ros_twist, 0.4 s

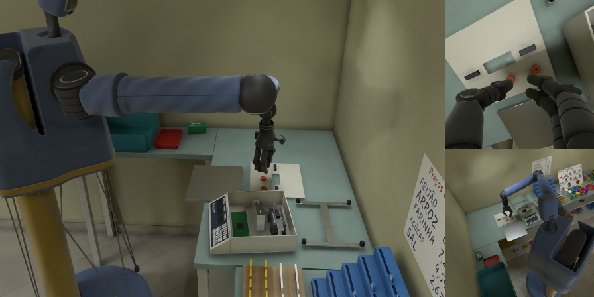R 764 -272 102, 2 0 -100, -85 -53 -1, 24, tips 0 -24 176, 15 23 178, -15 22 178. Base. Camera -78 -1553 1048, 39 78 -49, 89 -45 -1

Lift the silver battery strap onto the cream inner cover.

twist: {linear: {x: -0.091, y: -0.219, z: 0.122}, angular: {x: 0.01, y: 0.01, z: -0.77}}
gripper: {position: 0.024}
thumb: {thumb_x: 0.000, thumb_y: 0.000, thumb_z: 0.000}
index: {index_x: 0.000, index_y: 0.000, index_z: 0.000}
middle: {middle_x: 0.000, middle_y: 0.000, middle_z: 0.000}
cmd_vel: {linear: {x: 0.000, y: 0.000}, angular: {z: 0.000}}
